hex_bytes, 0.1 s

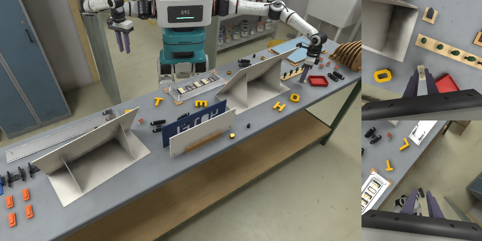R -311 699 1227, 0 100 0, -89 0 45, 32. L 722 894 1216, 0 100 0, 50 0 87, 21. Base. Camera 940, 0 71 70, 100 1 0

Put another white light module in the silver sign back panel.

800800800800800800C028037FC6CD800800800FFF800800800
